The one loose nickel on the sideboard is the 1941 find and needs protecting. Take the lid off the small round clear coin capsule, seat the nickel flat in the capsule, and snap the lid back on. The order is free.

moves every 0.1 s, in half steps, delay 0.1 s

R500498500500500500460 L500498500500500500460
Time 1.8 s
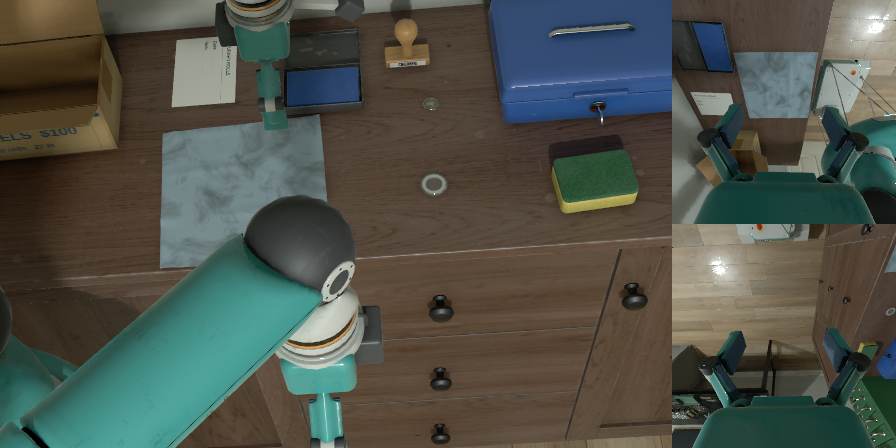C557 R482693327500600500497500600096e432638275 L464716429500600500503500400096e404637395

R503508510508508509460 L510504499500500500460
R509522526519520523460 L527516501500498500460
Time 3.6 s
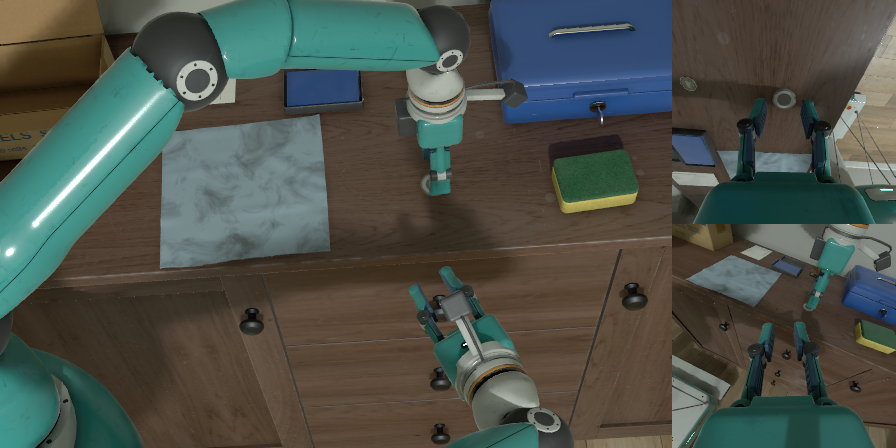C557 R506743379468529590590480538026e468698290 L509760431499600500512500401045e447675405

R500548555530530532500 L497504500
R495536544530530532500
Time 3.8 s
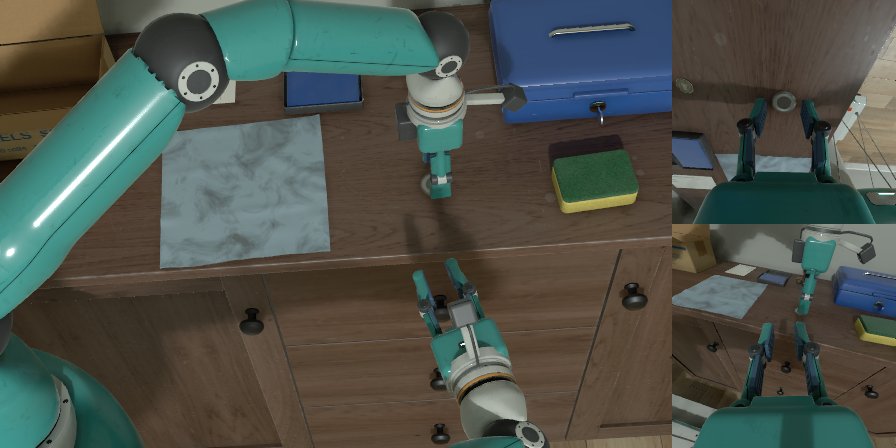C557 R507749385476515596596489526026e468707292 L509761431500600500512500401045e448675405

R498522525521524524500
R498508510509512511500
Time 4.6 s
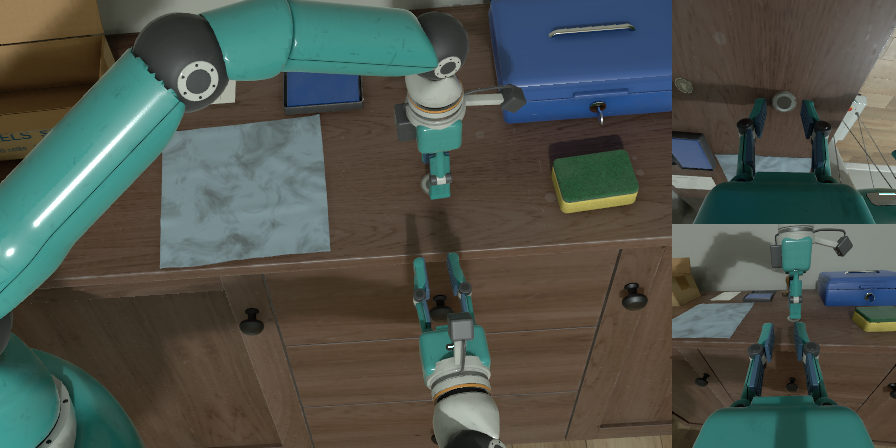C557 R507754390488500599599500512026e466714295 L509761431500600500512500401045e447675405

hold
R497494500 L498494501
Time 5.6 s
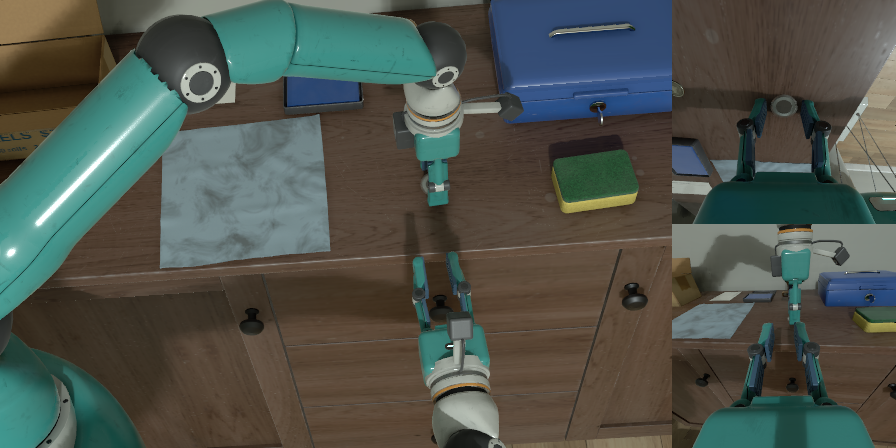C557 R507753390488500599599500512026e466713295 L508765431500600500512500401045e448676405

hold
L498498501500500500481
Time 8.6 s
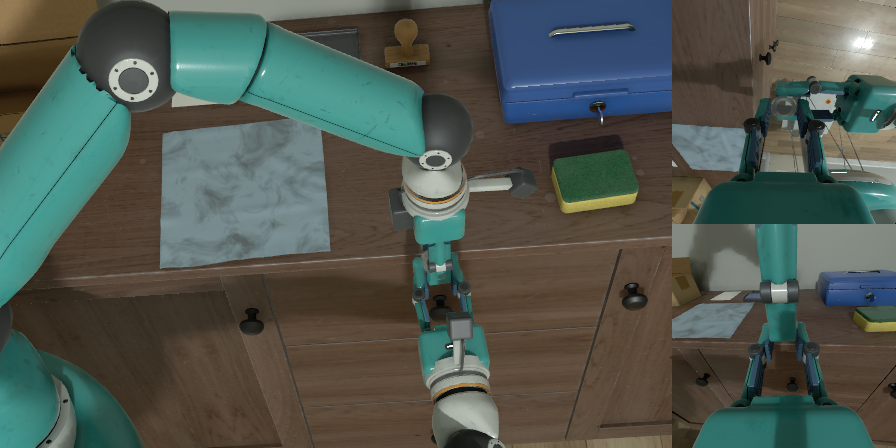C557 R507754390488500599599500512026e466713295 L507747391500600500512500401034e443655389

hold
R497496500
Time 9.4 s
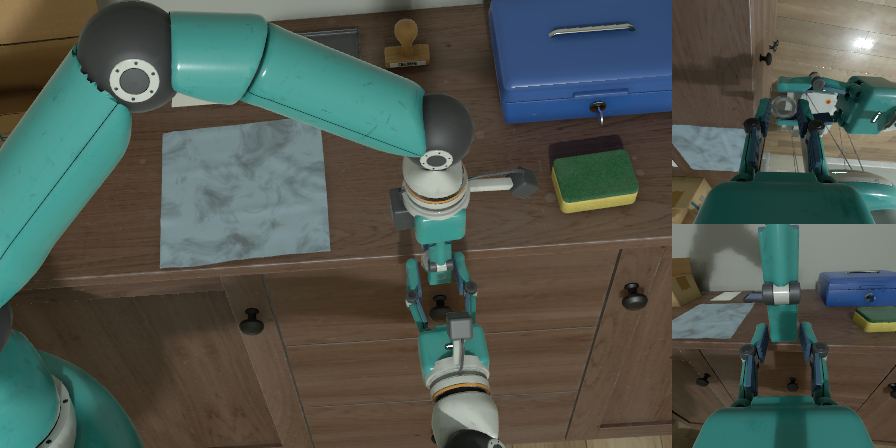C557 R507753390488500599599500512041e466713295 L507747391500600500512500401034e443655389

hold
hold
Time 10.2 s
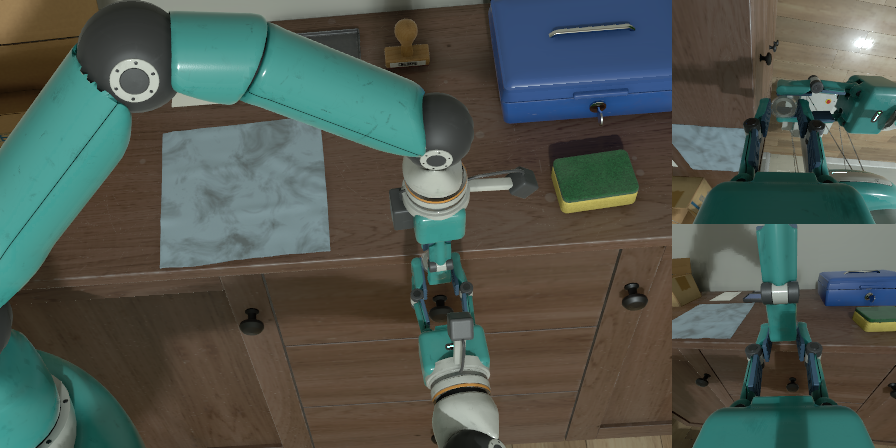C557 R507753390488500599599500512030e466713295 L507747391500600500512500401034e443655389

hold
hold
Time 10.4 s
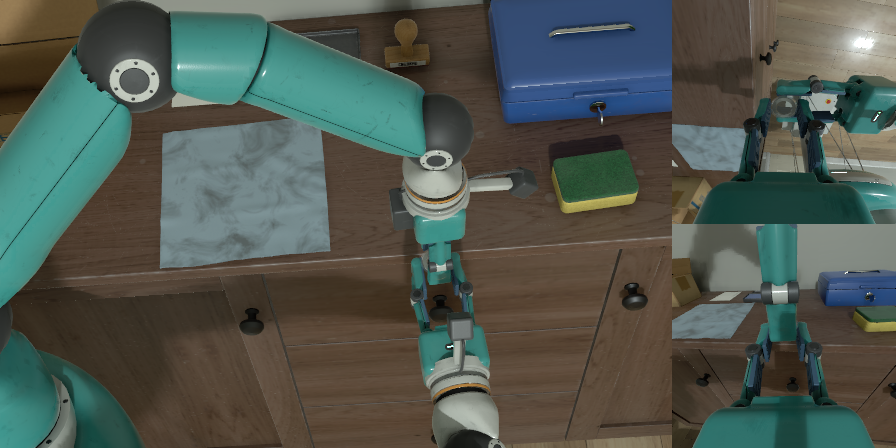C557 R507753390488500599599500512030e466713295 L507747391500600500512500401034e443655389

hold
L500494500
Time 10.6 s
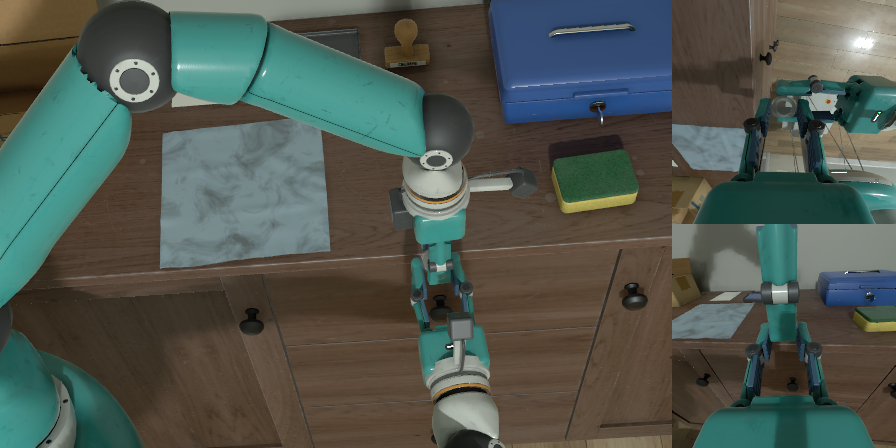C557 R507753390488500599599500512030e466713295 L507747391500600500512500401034e443655389

L500490500
L500488500
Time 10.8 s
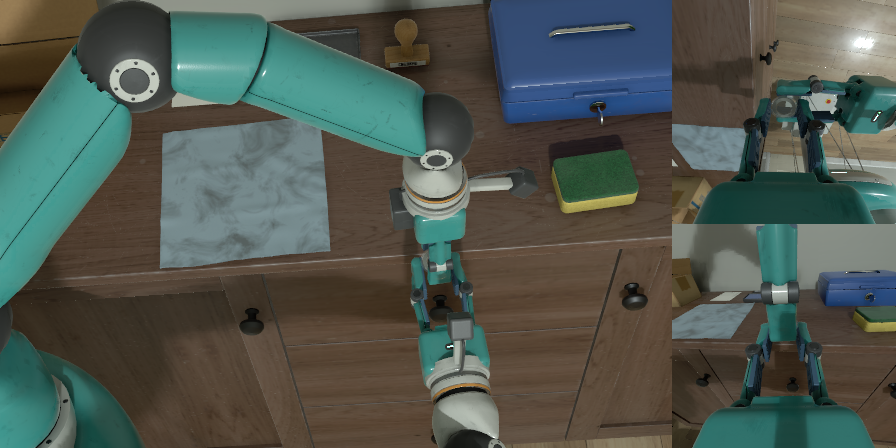C557 R507753390488500599599500512030e466713295 L507747391500600500512500401034e443655389

R497498500 L498484501
L499480514
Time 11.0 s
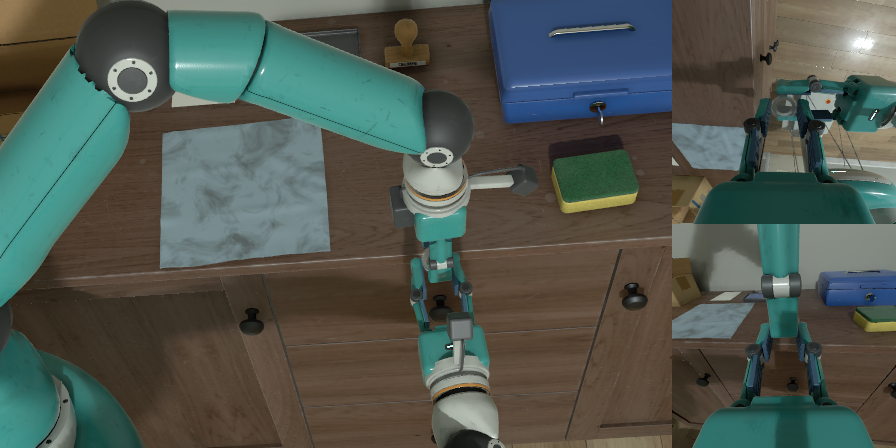C557 R507754390488500599599500512030e466713295 L507746391500600500512500401034e443654389

L499476533
L499484564
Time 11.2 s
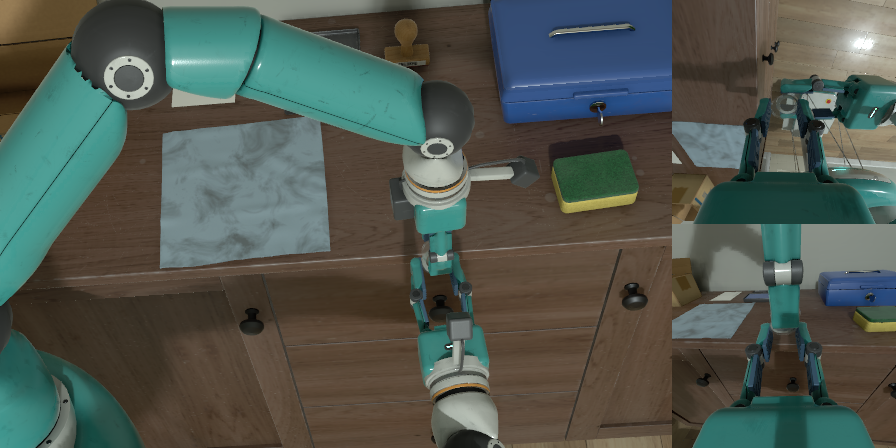C557 R507753390488500599599500512030e466713295 L507744392500600500512500401034e442654389

L501496591
L501518599
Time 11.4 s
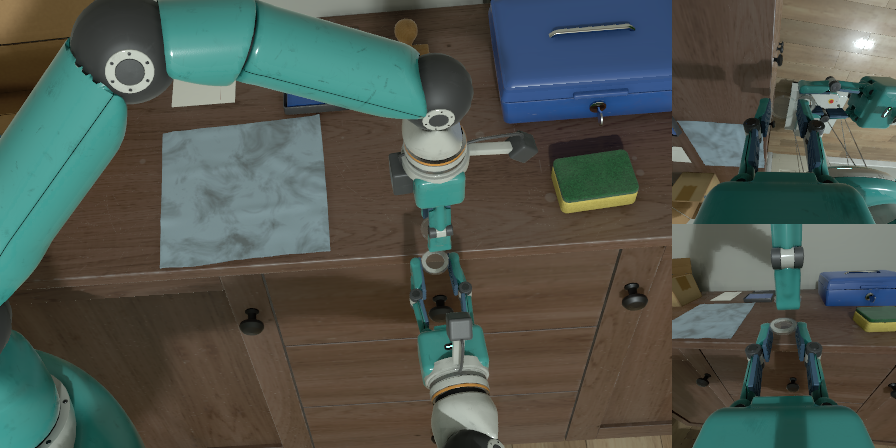C557 R507753390488500599599500512030e466713295 L507742402500600500512500401034e441655391

L499538598500500500500
L501556591
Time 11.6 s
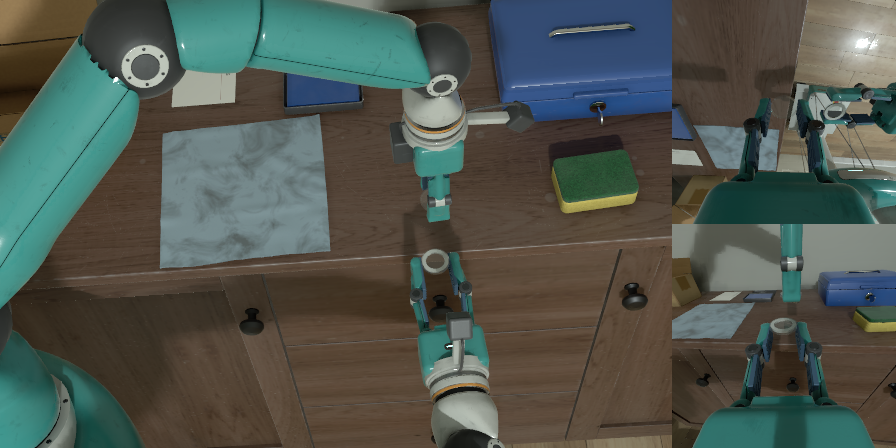C557 R507753390488500599599500512030e466713295 L507745413500600500512500401034e442659396

L502564582
L499568564
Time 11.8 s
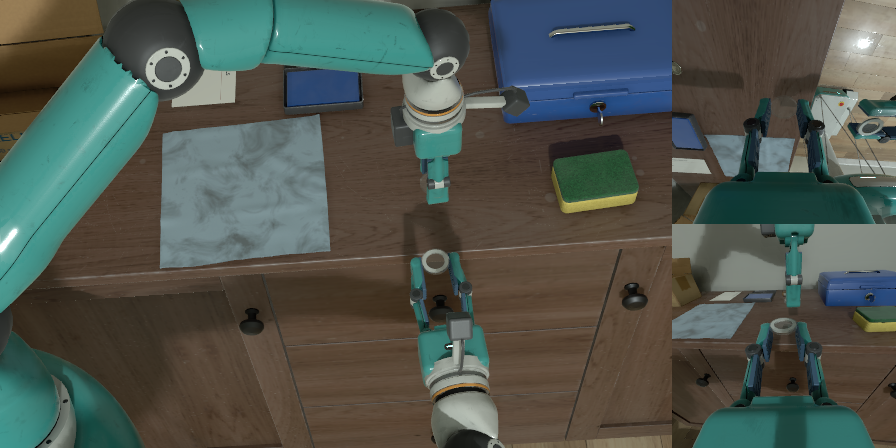C557 R507753390488500599599500512030e466713295 L508752423500600499512499401034e444665400

L499566545
L500548521
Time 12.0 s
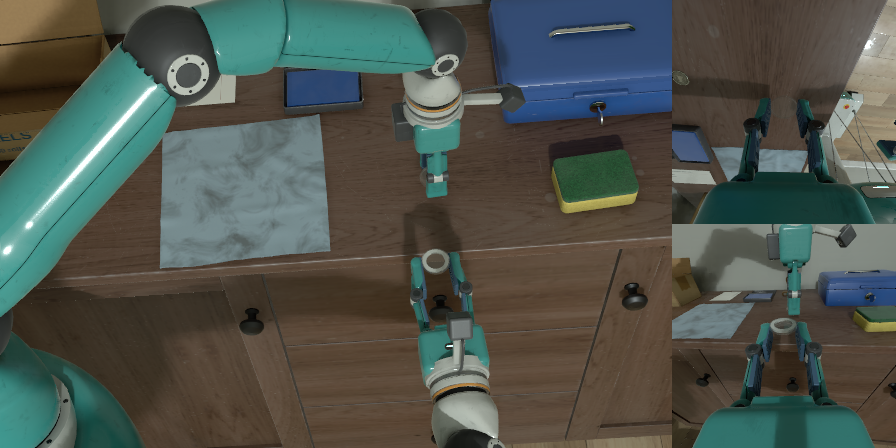C557 R507753390488500599599500512030e466713295 L508760429500600499512499401034e446672404

L500528506502500499510
L499510498502500499508
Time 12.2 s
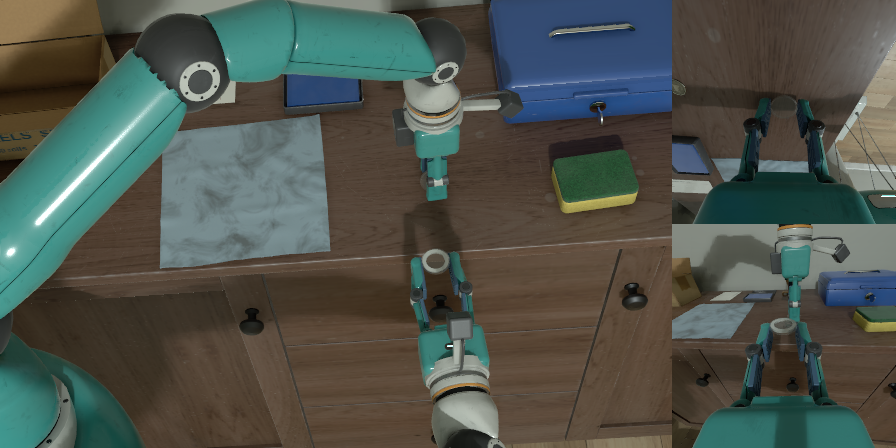C557 R507753390488500599599500512030e466713295 L508765431500600500512500401034e448676405

L499502498500500500500
hold
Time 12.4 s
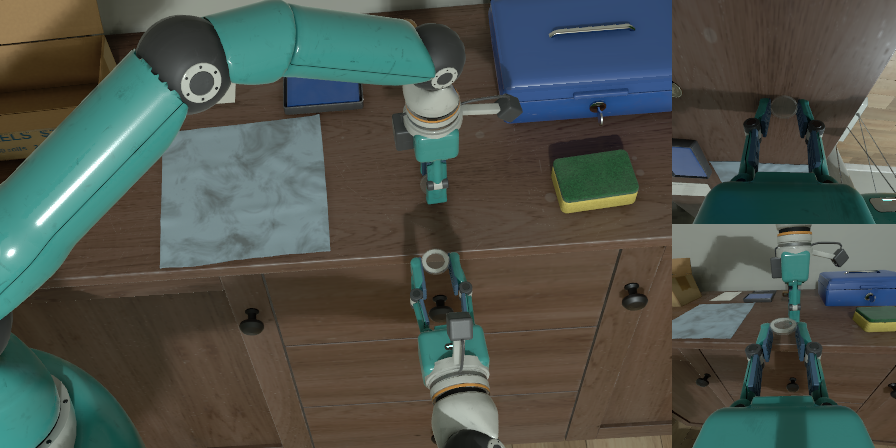C557 R507753390488500599599500512030e466713295 L508766431500600500512500401034e448677406

hold
hold
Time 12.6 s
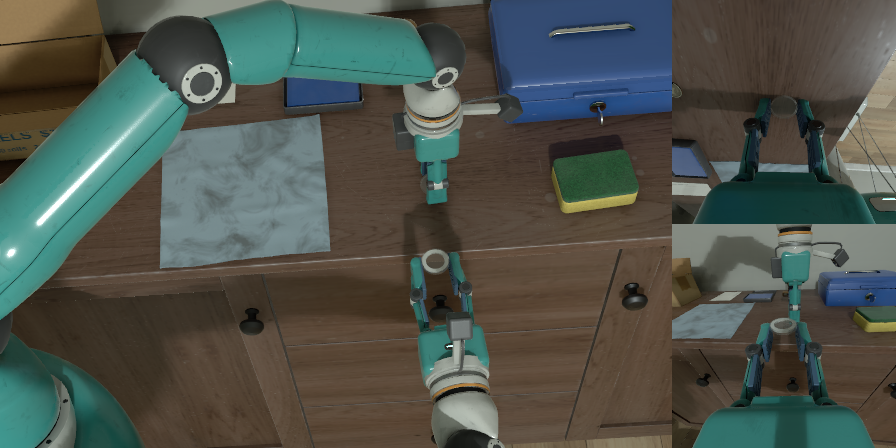C557 R507753390488500599599500512030e466713295 L508766431500600500512500401034e448677406

hold
hold
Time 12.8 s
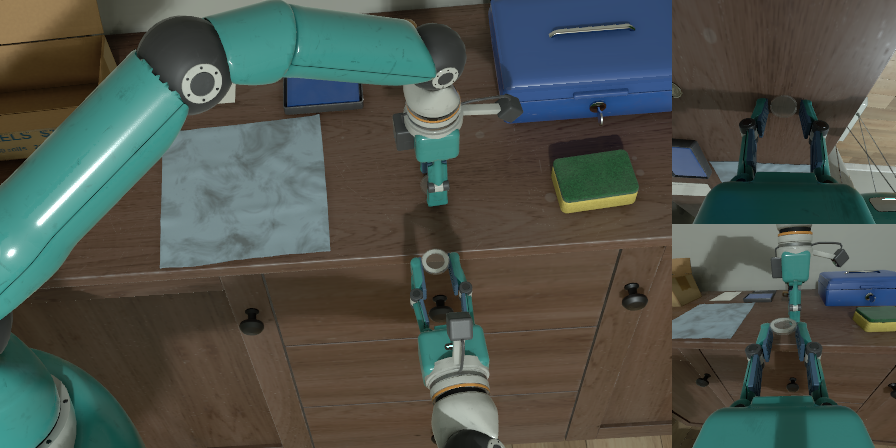C557 R507753390488500599599500512030e466713295 L508766431500600500512500401042e448677406

hold
hold
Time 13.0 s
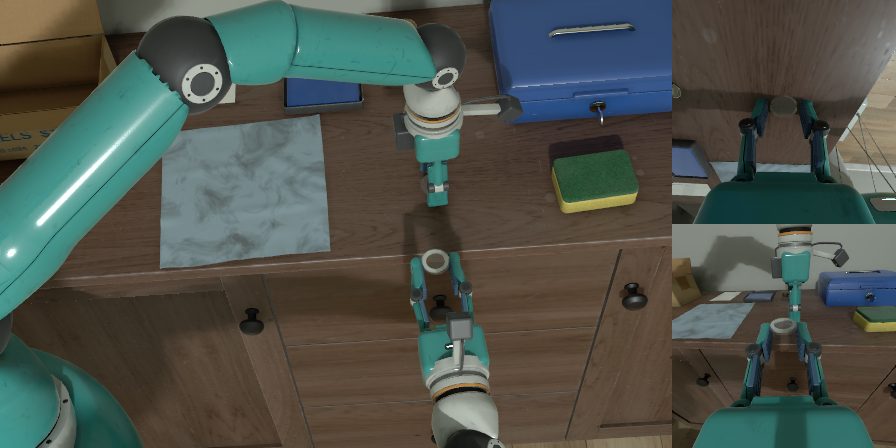C557 R507753390488500599599500512030e466713295 L508766431500600500512500401042e448677406

L498478507500500497500
L500462518502500493486
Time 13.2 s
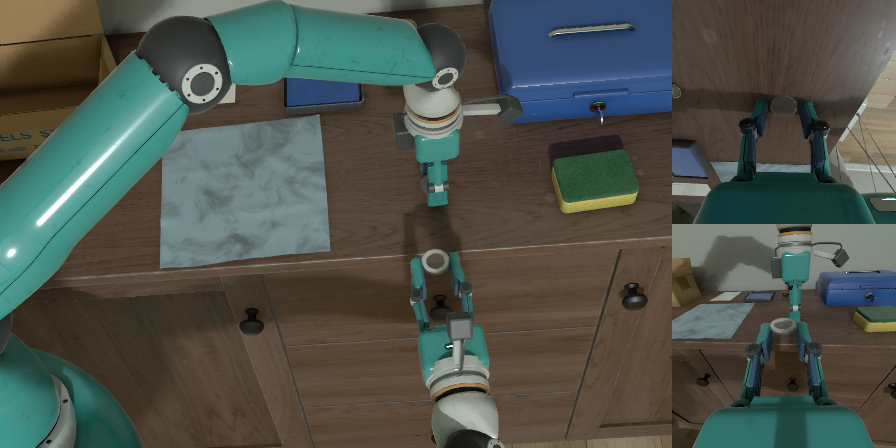C557 R507753390488500599599500512030e466713295 L508766431500600500512500401042e448677406

L502464543502500487500
L503476568501500483500
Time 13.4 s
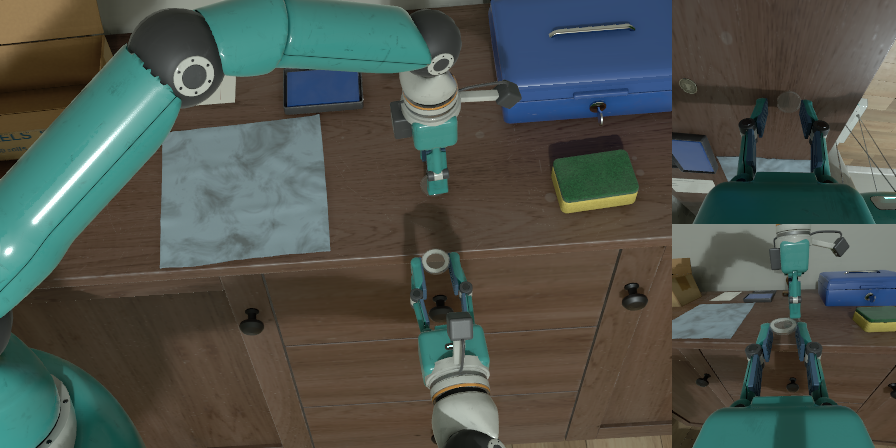C557 R507753390488500599599500512030e466713295 L508761434504600501512500401042e446675406

L506488584501500483500
L506494590503500482500
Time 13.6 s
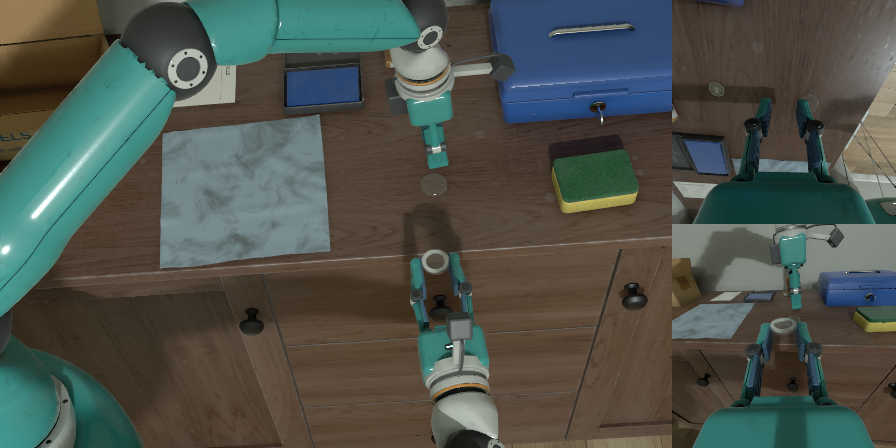C557 R507753390488500599599500512030e466713295 L509759440509600501512500401032e444675409

L504498588503500482500
L505500583503500482500
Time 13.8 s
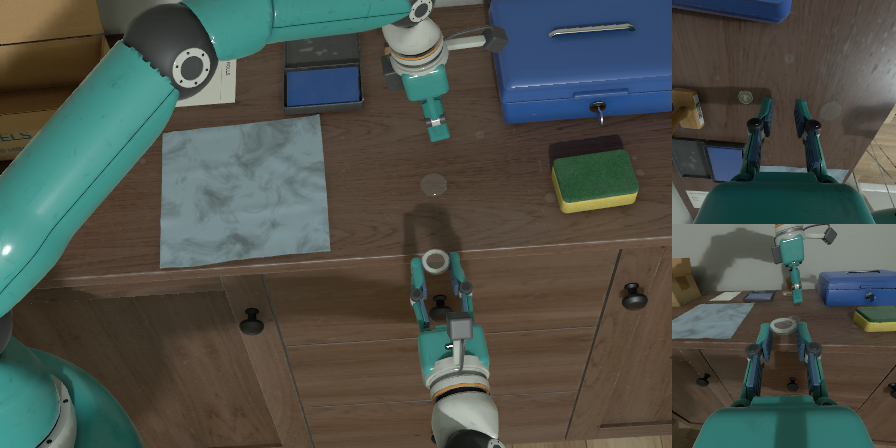C557 R507753390488500599599500512030e466713295 L510759453517599502512500401028e443679412

L505506564503500482500
L504508544503500485500
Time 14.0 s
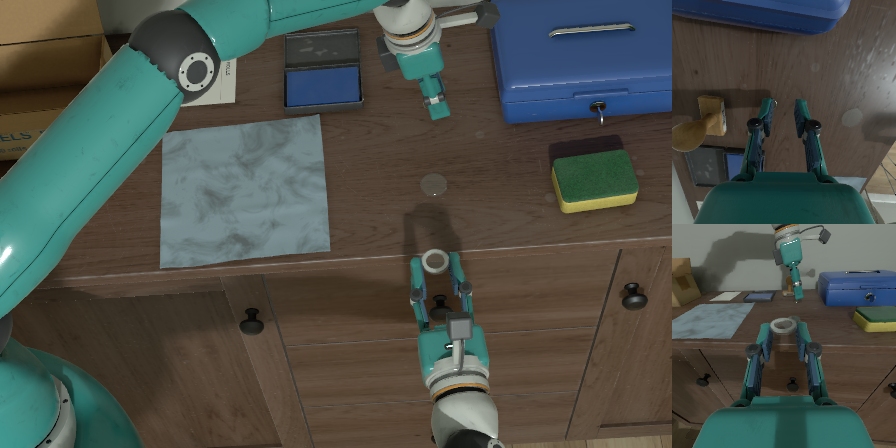C557 R507753390488500599599500512030e466713295 L510760461523597503512500401028e443685415

L501508523502500490500
L500506506
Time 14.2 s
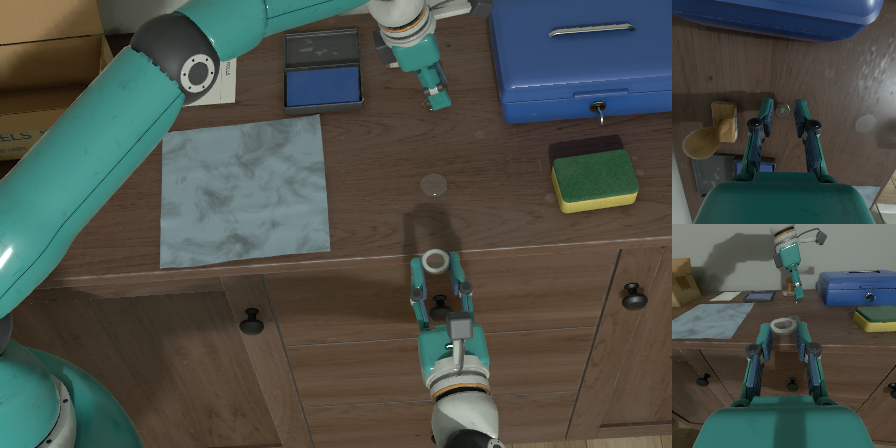C557 R507753390488500599599500512030e466713295 L511761465528596503512500401028e442688417

L499504498
hold
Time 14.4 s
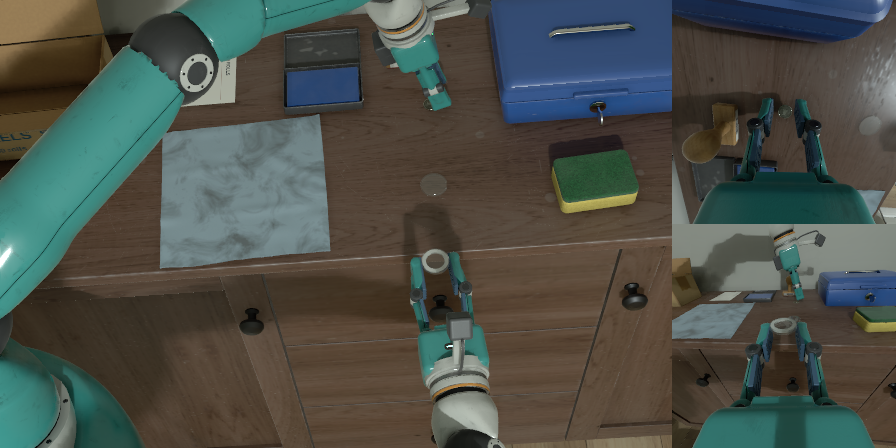C557 R507753390488500599599500512030e466713295 L511762466529596503512500401028e441688418

hold
L497502497
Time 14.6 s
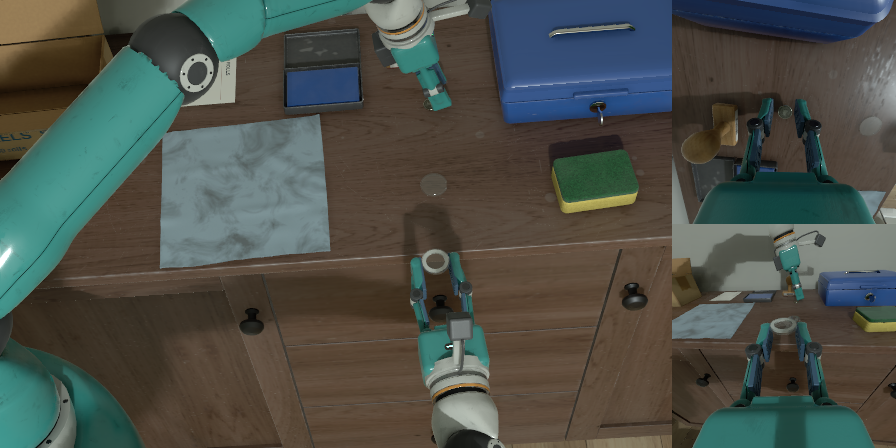C557 R507753390488500599599500512030e466713295 L511762466529596503512500401028e441688418

L498508494
L499510496
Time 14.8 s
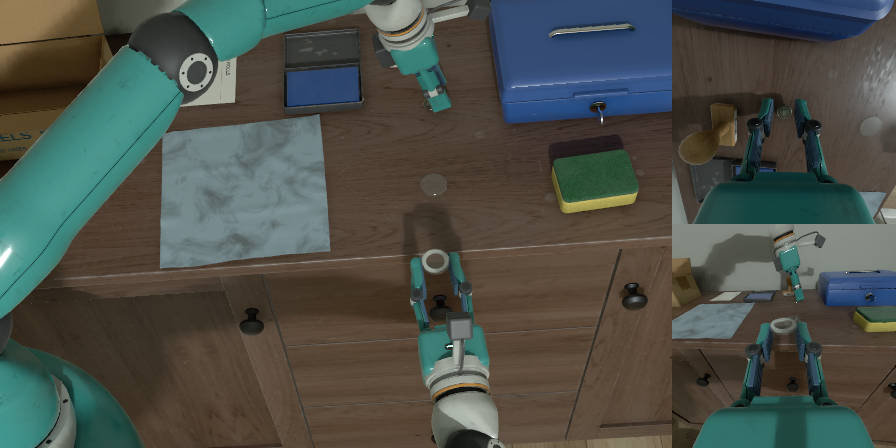C557 R507753390488500599599500512030e466713295 L511763465529596503512500401028e441688418

L499508498
L497510500
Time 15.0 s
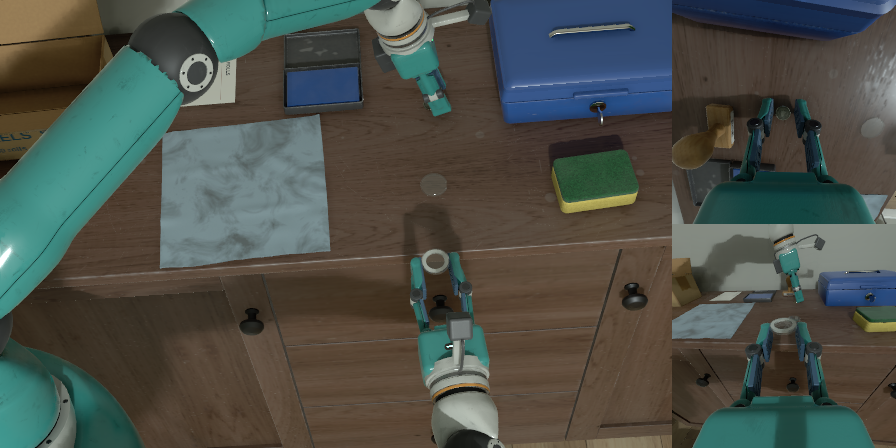C557 R507753390488500599599500512030e466713295 L511764465529596503512500401028e441688418

L497510500
hold
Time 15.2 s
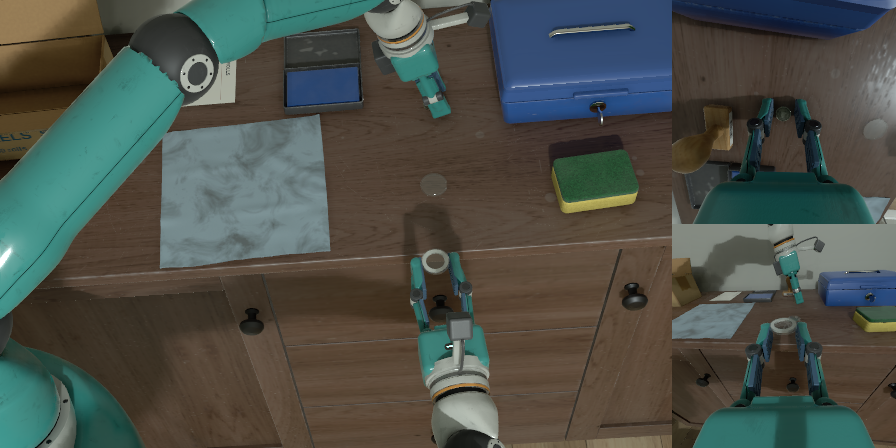C557 R507753390488500599599500512030e466713295 L511765465529596504512500401028e441688418

hold
L499506498498500501490
hold
